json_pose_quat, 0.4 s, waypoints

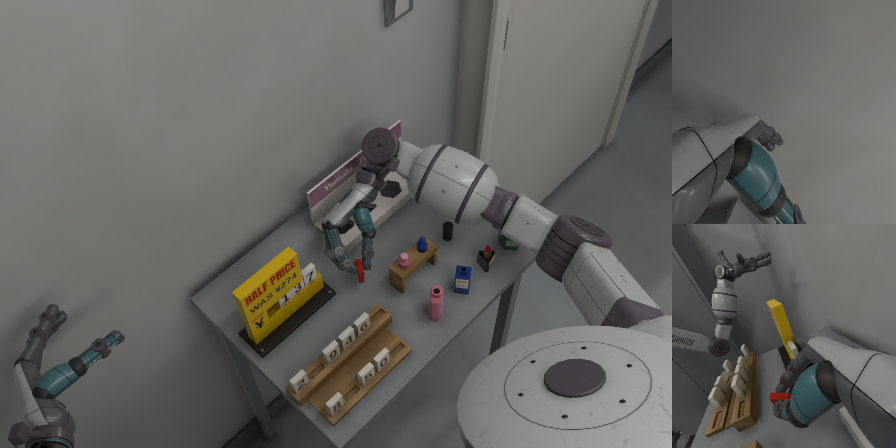R 708 -123 70, -72 29 -63, 38 93 -1, 9, tips 22 41 154, 30 70 155, 5 72 154. L 721 392 373, 44 -90 0, -88 -43 22, 119, tips 21 13 152, 30 -130 154, 6 -130 154. Camera 3 323 1346, 51 -30 -80, -59 -80 -8
{"right": {"position": [0.708, -0.123, 0.070], "rotation": [0.421, -0.176, -0.886, -0.079], "gripper": 0.009, "thumb": [0.022, 0.041, 0.154], "index": [0.030, 0.070, 0.155], "middle": [0.005, 0.072, 0.154]}, "left": {"position": [0.721, 0.392, 0.373], "rotation": [0.439, 0.638, -0.306, 0.553], "gripper": 0.119, "thumb": [0.021, 0.013, 0.152], "index": [0.030, -0.130, 0.154], "middle": [0.006, -0.130, 0.154]}}

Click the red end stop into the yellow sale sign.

{"right": {"position": [0.721, -0.114, 0.091], "rotation": [0.405, -0.294, -0.855, -0.139], "gripper": 0.000, "thumb": [0.025, 0.073, 0.140], "index": [0.029, 0.050, 0.145], "middle": [0.007, 0.062, 0.149]}, "left": {"position": [0.721, 0.392, 0.374]}}
